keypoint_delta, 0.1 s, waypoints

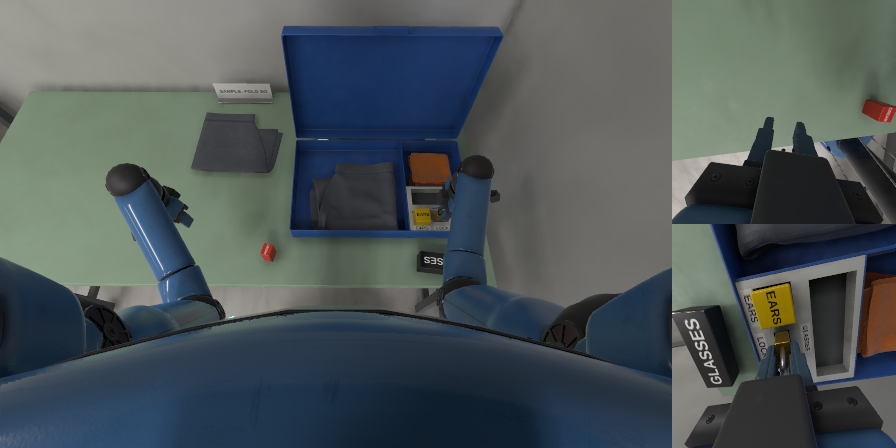R 328 822 406, 0 100 0, 1 0 100, 19. L -423 751 351, 0 100 9, 94 3 -35, 30. Base. Head 0 66. Camera 912, 0 91 41, 100 0 0

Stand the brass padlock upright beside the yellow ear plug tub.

R500502500500501519501501481 L500500499500500501500500502 B500500500 E501499
